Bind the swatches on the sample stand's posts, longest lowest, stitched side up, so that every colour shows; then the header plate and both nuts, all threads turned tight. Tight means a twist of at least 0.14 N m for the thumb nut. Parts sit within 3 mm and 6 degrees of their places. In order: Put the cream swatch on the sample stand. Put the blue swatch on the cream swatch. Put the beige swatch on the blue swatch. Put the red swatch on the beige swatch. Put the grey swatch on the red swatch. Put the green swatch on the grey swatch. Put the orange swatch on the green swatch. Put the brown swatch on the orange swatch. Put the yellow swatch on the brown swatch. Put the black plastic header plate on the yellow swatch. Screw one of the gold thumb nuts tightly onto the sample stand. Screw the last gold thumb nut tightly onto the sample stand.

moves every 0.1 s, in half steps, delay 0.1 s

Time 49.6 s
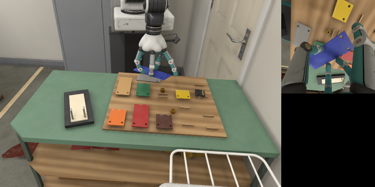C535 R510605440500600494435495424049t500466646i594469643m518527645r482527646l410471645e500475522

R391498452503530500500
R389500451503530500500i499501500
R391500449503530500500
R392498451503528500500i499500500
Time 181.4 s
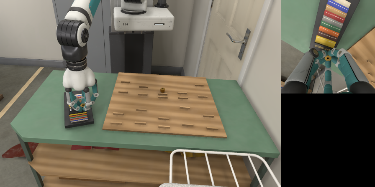C535 R453616396500600500592500461013t500485646i513495646m508512647r491512646l485497647e474513488

R500498503500602500500
R500496503500602500500
R500496503500604500500
R500498503500604500500
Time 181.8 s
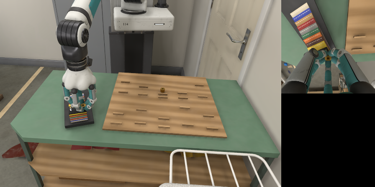C535 R453616396500600500537500407014t500485646i514495646m508512647r491512646l485497647e474513488

R500498503500602500500l525503485
R500496503500602500500
R500498503500604500500
R500498503497604500500t500516491i479511486r510481487
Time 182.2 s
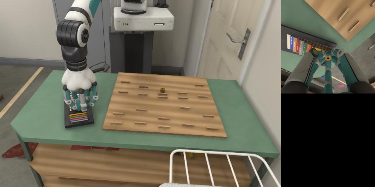C535 R453616397500600501460500408014t500486646i514494646m509512647r492513646l486496647e474514488

R500496503499602501500
R501496501500602500500m485482485l523505485
R501498501500604500500i479512485m484482485r508480487
R500498503500604500500
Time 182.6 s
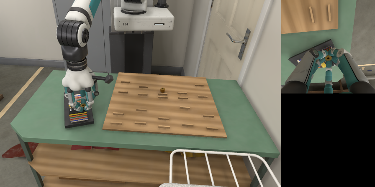C535 R453616397500600500407500464014t500486646i513493647m510511647r493513646l486496647e474513488

R499498501500604500500i480514485r506478486l523503485
R499498501500596500500m481484484l524501485
R500498503499560501500i482516485m479487485l525497485
Ri483518486m478489486r505477486l525493485
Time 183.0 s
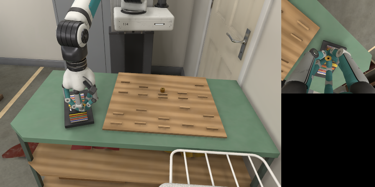C535 R453616396500600501408500539014t500486647i512492646m513507646r494514646l485501646e474514488

R500496503500504500500m477490486r504477486l526492485
Ri483519486m476490486l526491485
hold
Ri484520485m475491485r504476486l527491484
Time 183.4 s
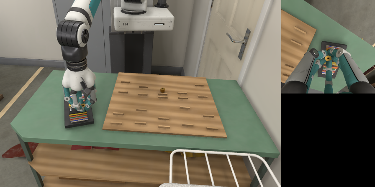C535 R453616396500600500412500547013t500486647i512492646m513508646r494513645l485500646e474514488

hold
Rt500508496i490509494m488493494r504489494l515498493
Rt500501500i499498500m501499500r501501500l500501500
Rt500499500m501500500
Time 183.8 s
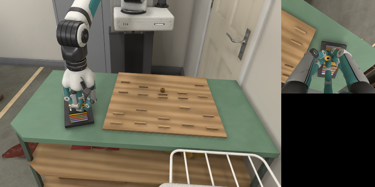C535 R453616396500600500411500546014t500485647i513494646m512509646r492513646l485498647e474514488

Ri500499499m500500499r500501499l500500499
Rt500500499i500499499m500501499r500500499l500499499
Rt500499499r499501499l499499499
Rt500495499i504498499m502505499r497504500l495498499
Rt500491500i509499500m503510500r494506501l492495500
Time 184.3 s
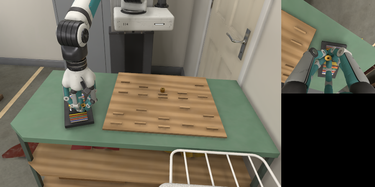C535 R453616396500600500412500547018t500483647i515491647m514510646r492515646l483499646e474514488

Rt500490500i512499500m503512500r492508501l491494500
Rt500492500i510500501m503510501r493507501l492494501
Rm501506501r496504501
Rr498501500
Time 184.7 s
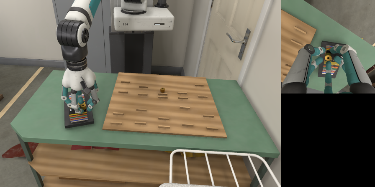C535 R453616397500600500412500547038t500472647i525490646m517521646r485523646l474493646e474514488

R500488503r499500500
R500472503
R510460507500492500500
R526460519500478500500
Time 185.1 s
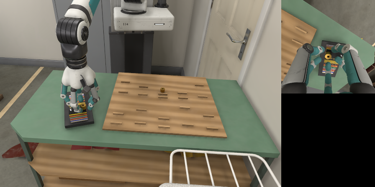C535 R453613397500600500412500547042t500471646i528491647m517523647r483524647l472491647e474512489

R542466529500456500500
R551476537500426500500
R556484538500404500500
R556490538500396500500
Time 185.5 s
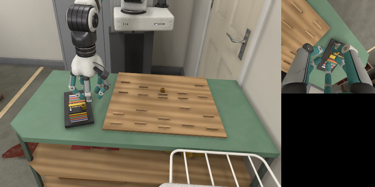C535 R461606402500600500401500514042t500471646i528491647m517523647r483524647l472491647e479502494

R556496538501392499500
R553498538501390499500
R553498538500390500500
R556498538500390500500
